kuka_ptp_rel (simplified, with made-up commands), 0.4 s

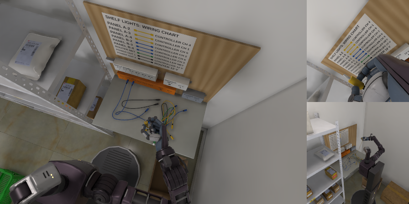R joints 131 92 -76 115 125 -58 95, 353 -248 1411, 21 98 -3, 95 -21 -21, 2, tips 15 29 91, 16 48 91, 5 38 54, -9 36 48, -18 35 44. Torso joints 695. Base. Camera 250 -314 1977, 31 10 -94, 31 -95 1

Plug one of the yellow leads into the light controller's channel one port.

GRIP(0.0)
